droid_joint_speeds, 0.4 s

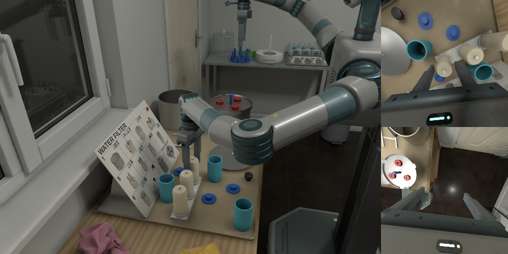R joints 130 66 -108 98 -71 106 -147, 525 -470 404, 0 0 -100, 0 -100 0, 128. L joints 80 46 -87 99 -98 87 36, 619 279 100, 0 0 -100, 29 96 0, 66. Torso joints 703. Base. Camera 362 1202 790, 24 -84 -48, -97 -25 -3

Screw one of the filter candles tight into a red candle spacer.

[0.00, 0.00, 0.00, 0.00, 0.00, 0.00, 0.00, 0.00, 0.00, 0.00, 0.00, 0.00, 0.00, 0.00, 0.00, 0.68, 0.000, 0.000, 0.000, 0.000]
